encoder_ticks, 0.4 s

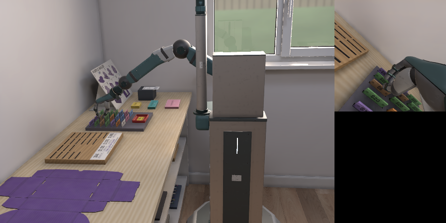R joints -90 48 77 7 0, 49 738 73, 0 18 -98, 1 98 18, 9, tips 15 35 124, 24 58 125, 6 59 125. Torso joints 532. Base. Camera -1774 88 698, 94 14 -31, 14 -99 -4
1028,2599,2924,2132,2049,9,15,35,124,24,58,125,6,59,125,532,0,0,2048

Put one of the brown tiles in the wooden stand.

1028,2605,2923,2128,2049,9,15,35,124,23,58,125,6,59,124,532,0,0,2048
